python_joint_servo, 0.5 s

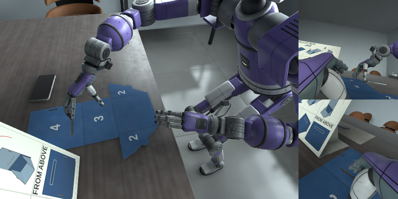R joints 115 25 -88 68 76 -42 38, 697 -21 49, -5 32 -95, 97 25 4, 96, tips 15 -12 123, 21 106 124, 4 106 125, -13 107 122. L joints 4 27 -4 135 54 -8 9, 424 106 62, 55 -72 -42, -76 -22 -62, 96, tips 15 12 123, 21 -106 124, 4 -106 125, -13 -107 122. Torso joints 289. Base. Camera 641 478 600, -24 -63 -74, -94 34 2
right.servo_j([2.006, 0.438, -1.534, 1.187, 1.328, -0.733, 0.657])
right.gripper.move(0.096)
right.move_thumb(0.015, -0.012, 0.123)
right.move_index(0.021, 0.106, 0.124)
right.move_middle(0.004, 0.106, 0.125)
right.move_ring(-0.013, 0.107, 0.122)
left.servo_j([0.074, 0.470, -0.078, 2.352, 0.950, -0.142, 0.151])
left.gripper.move(0.096)
left.move_thumb(0.015, 0.012, 0.123)
left.move_index(0.021, -0.106, 0.124)
left.move_middle(0.004, -0.106, 0.125)
left.move_ring(-0.013, -0.107, 0.122)
torso.move(0.289)
base.move(0.000, 0.000, 0.000)

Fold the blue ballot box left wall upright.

right.servo_j([1.970, 0.405, -1.529, 1.118, 1.334, -0.702, 0.613])
left.servo_j([0.107, 0.544, -0.162, 2.261, 0.972, -0.020, 0.141])
